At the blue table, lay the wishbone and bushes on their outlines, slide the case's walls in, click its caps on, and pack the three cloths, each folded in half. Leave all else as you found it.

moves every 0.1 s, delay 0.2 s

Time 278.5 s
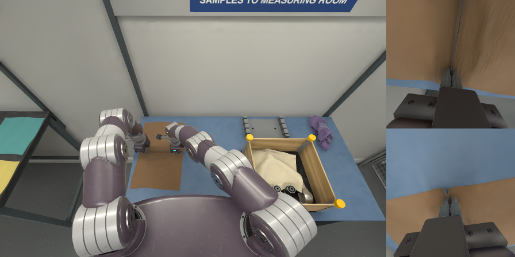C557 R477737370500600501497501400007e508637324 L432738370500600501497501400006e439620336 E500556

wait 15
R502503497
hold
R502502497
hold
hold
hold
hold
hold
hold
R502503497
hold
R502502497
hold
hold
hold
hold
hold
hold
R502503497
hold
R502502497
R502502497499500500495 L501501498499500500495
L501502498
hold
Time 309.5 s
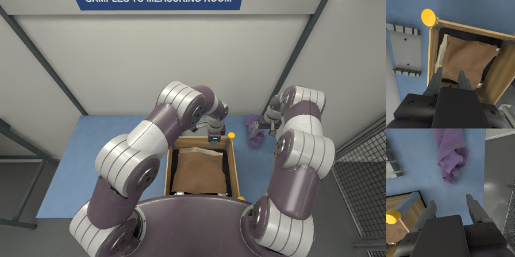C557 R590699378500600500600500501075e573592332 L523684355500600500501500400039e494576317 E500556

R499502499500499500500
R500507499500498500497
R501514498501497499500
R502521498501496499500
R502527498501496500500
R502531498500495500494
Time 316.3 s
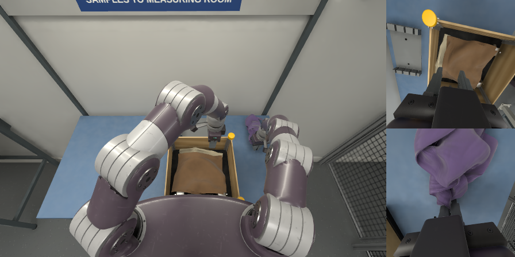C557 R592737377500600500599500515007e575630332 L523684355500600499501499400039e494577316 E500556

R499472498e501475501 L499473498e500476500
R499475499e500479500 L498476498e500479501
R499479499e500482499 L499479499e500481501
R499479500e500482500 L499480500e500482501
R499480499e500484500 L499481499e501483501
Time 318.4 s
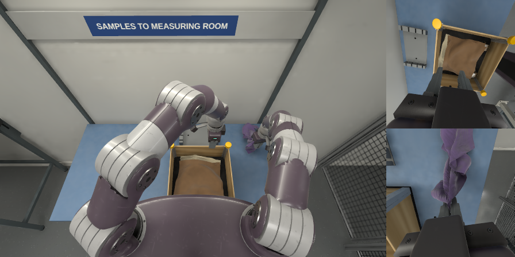C557 R592730378500600501597499523007e575621333 L523684355500600499501499400039e494576316 E500556

R499463501499489500500
R499464501499488501500
R500464501500488501500
R500463502500489500500
R499464501500489500500
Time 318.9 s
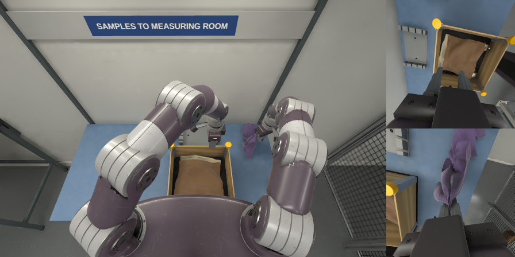C557 R592712379500600500591500542007e575604333 L523684355500600499501499400039e494576317 E500556

R499464500501488500500
R500464498502487499500
R500464497503487499500
R499464496504487499500
R499464496505487498500
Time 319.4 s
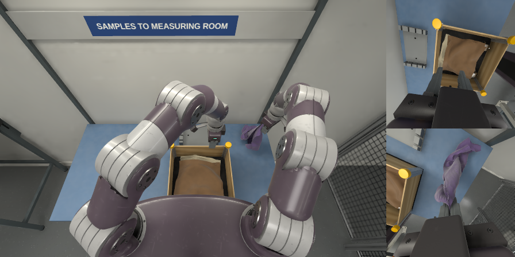C557 R593693380500600502579498561007e574588330 L523684355500600499501499400039e494576316 E500556

R499464496505487498500
R499464496506487498500
R499464496506486499500
R499464496505486499500
R499464496505486498500
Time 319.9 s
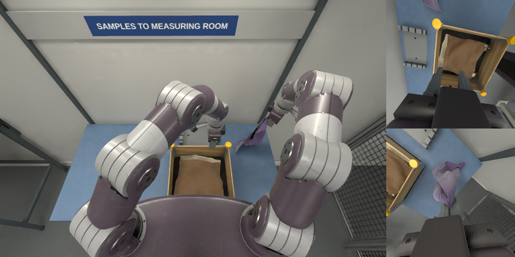C557 R593674378502599512562489577007e572571322 L523684355500600499501499400039e494576317 E500556

R499464495505487498500
R498464495506487498500
R498464495506488498500
R498464494507489498500
R498465494508490497500
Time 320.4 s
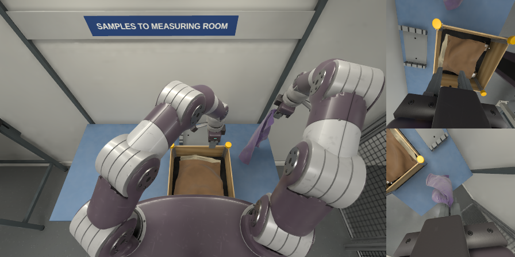C557 R593656376501597523541479589007e570558312 L523684355500600499501499400039e494576317 E500556

R497464493508490496500
R497465493508491496500
R497465492508492497500
R497465492509492497500
R497463493509492496500
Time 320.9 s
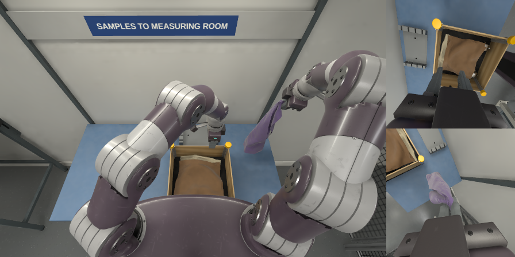C557 R592637374501593537522464591006e566547299 L523684355500600499501499400039e494576317 E500556

R497464493509492496500
R496466492508492497500
R497469493508492497500
R497474494506494497500
R498482496504496498500
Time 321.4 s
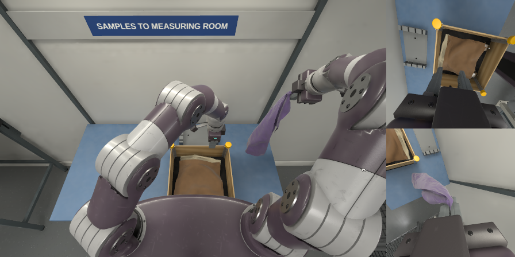C557 R591619370500586551507449586006e561540285 L523684355500600499501499400039e494576317 E500556

R498489497503498499500
hold
hold
L499499499
hold
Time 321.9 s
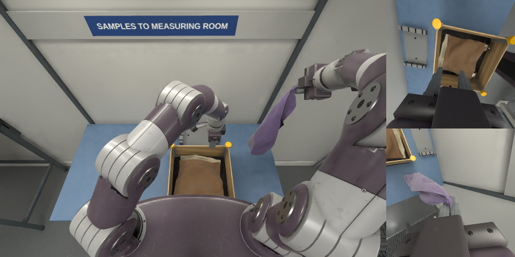C557 R591611368500582558499442582006e558538279 L523684355500600499501499400039e494576317 E500556

hold
hold
hold
hold
hold
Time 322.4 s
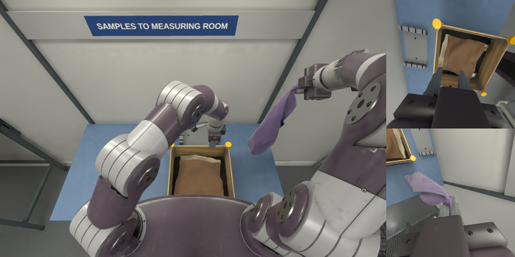C557 R591611368499582557499443582006e558538279 L523684355500600499501499400039e494576317 E500556

hold
hold
hold
hold
hold
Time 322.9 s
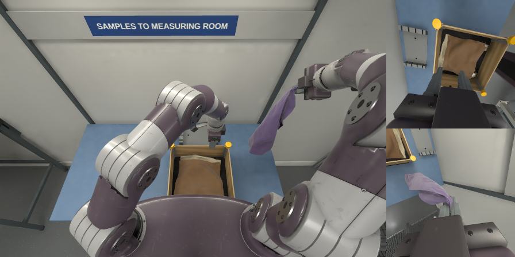C557 R591611368499582557499443582006e558538279 L523684355500600499501499400039e494576317 E500556

hold
hold
hold
hold
hold
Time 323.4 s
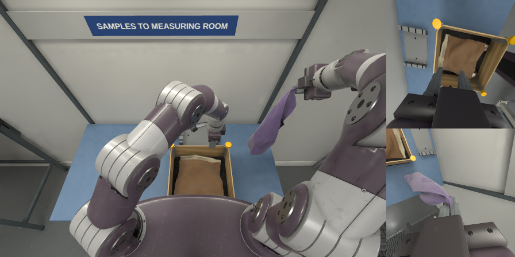C557 R591611368499582557499443582006e558538279 L523684355500600499501499400039e494576317 E500556

hold
hold
hold
hold
hold
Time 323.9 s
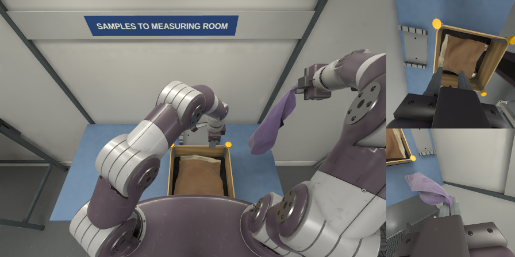C557 R591611368499582557499443582006e558538279 L523684355500600499501499400039e494576317 E500556

hold
hold
hold
hold
hold
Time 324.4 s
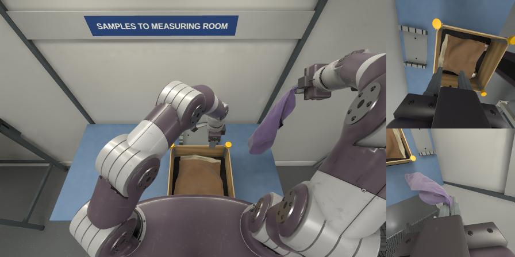C557 R591611368499582557499443582006e558538279 L523684355500600499501499400039e494576317 E500556

hold
hold
hold
hold
hold
R498497499 L496498497501499500503
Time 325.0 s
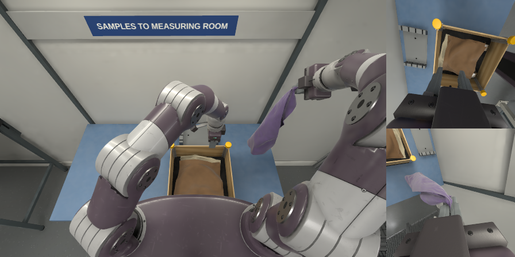C557 R591611368499582557499443582006e558538279 L523684355500600499501499400039e494576317 E500556

R496494499501499500500 L492496495501498499506
R494490499502499500500e498495496 L486494492503496498500
R492486499503500500500 L481492490504494498505
R490482499504500500500 L476490487505492498500
R489480499505500500500 L472489485505491498506
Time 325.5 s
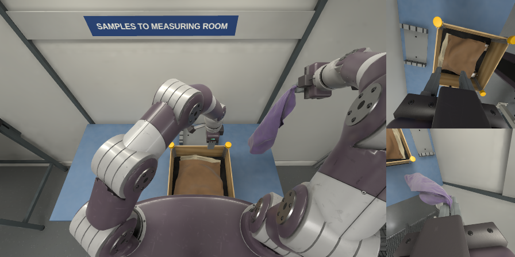C557 R589610368499581558499442581006e558538278 L520683354501600502504502400045e492573316 E500556

R489479500505500500500 L471487485505491497500
R488480500504500500500 L471488485505491497504
R485483500503500500500 L471490485505491496500
R483486500503499500500 L471491486505492495500
R479490500503499500500 L471493485504494494500
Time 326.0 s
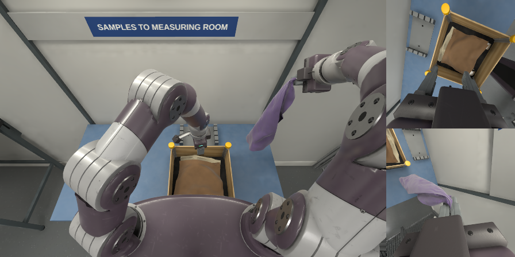C557 R585601369499577564499436577006e554536274 L507678347505599512520511403060e484562309 E500556

R476492500 L470494485503495493504
R474495499 L469495486503495492500
R472496499 L469496486503495491500
R472497499 L471498484502496492500e469511463
R474498499e497489498 L473498485502497492503e477503476
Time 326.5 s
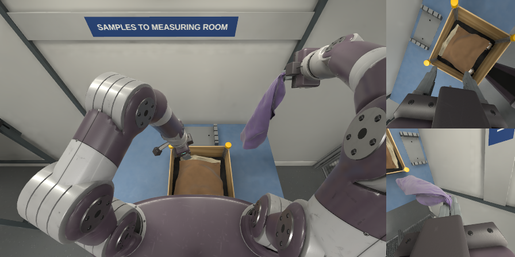C557 R574596369499575567499433575006e551535268 L491675340515597521533515407064e469557298 E500556

R475499500e498484499 L474498486502497492500e482496491
R474500502e498490498 L473498488502496492500e483489503
R473499503e498498497 L471498489503495492500e482491505
R472497502e498499497 L471497488504496491504e480495501
R471497499e498500498 L470496486503496491500e478498498
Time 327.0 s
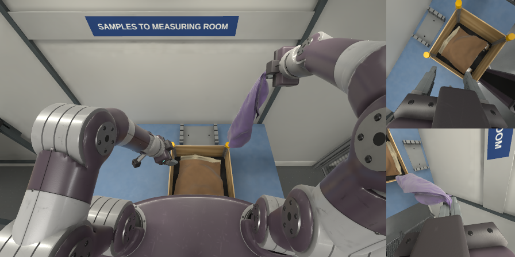C557 R560595370499574567499433574006e550530267 L477673334529592526542512410067e457558288 E500556

R471497498e499500499 L470496486503496491500e477500497
R472497499e499500500 L471496486503496492500e476502497
R473498500e499500501 L471497487503496492503e474503497
R473499501e498500502 L471497488502496492500e473505495
R473499501e498500503 L471497487502496491500e473506493
